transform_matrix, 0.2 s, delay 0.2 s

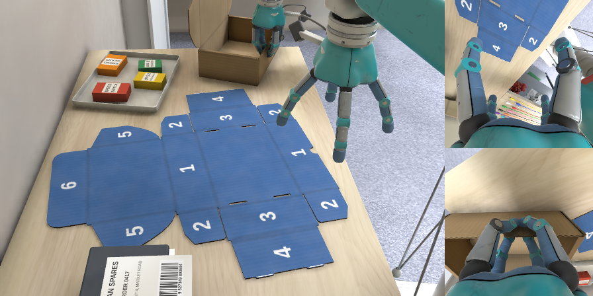R 554 -331 54, -1 -1 -100, 86 52 -1, 1, tips 0 -7 123, 8 0 123, 0 7 123, -8 0 123. L 451 204 208, 0 0 -100, 0 -100 0, 126, tips 0 73 123, 73 0 123, 0 -73 123, -73 0 123. Base. Camera 550 752 573, 9 -79 -61, -99 -11 0
right matrix: -0.515 0.857 -0.010 0.554 0.857 0.515 -0.006 -0.331 0.000 -0.012 -1.000 0.054; gripper: 0.001; thumb: 0.000 -0.007 0.123; index: 0.008 0.000 0.123; middle: 0.000 0.007 0.123; ring: -0.008 0.000 0.123
left matrix: 1.000 0.001 -0.002 0.451 0.001 -1.000 0.000 0.204 -0.002 0.000 -1.000 0.208; gripper: 0.126; thumb: 0.000 0.073 0.123; index: 0.073 0.000 0.123; middle: 0.000 -0.073 0.123; ring: -0.073 0.000 0.123
base: 0.000 0.000 0.000

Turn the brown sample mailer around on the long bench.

right matrix: -0.236 0.972 -0.007 0.573 0.972 0.236 -0.012 -0.315 -0.010 -0.009 -1.000 0.054; gripper: 0.000; thumb: 0.000 0.009 0.113; index: -0.015 -0.001 0.106; middle: 0.000 -0.015 0.107; ring: 0.015 -0.001 0.107
left matrix: 1.000 0.001 -0.001 0.451 0.001 -1.000 0.000 0.204 -0.001 0.000 -1.000 0.209
